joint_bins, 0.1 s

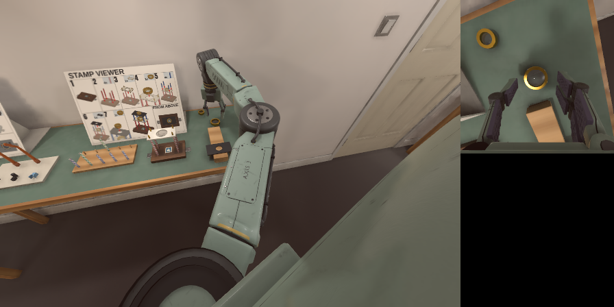R joints 57 99 -88 53 91 -90 -143, 826 -365 65, 10 -10 -99, -67 -75 0, 65. Torso joints 586. Base. Camera 221 -45 515, 56 -38 -74, -56 -83 0

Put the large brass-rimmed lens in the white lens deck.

129 125 128 131 126 130 130 138 128 128 128 128
